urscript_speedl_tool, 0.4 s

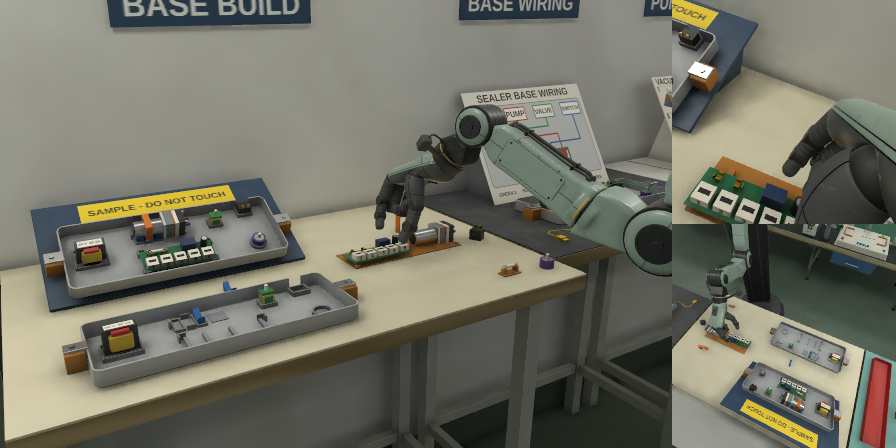R 101 377 1116, -32 94 -14, -46 -3 89, 41, tips 19 15 148, 19 98 150, 8 53 89, -13 48 80. Base. Camera 439, -1 31 95, 100 2 0

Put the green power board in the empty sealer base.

speedl(in_tool([-0.013, 0.021, 0.063, 0.00, 0.00, 0.00]), a=5)
rq_move(185)
set_thumb([0.000, 0.011, 0.000])
set_index([0.000, -0.016, 0.000])
set_middle([0.000, 0.000, 0.000])
set_ring([0.000, 0.000, 0.000])
set_base([0.000, 0.000, 0.000])
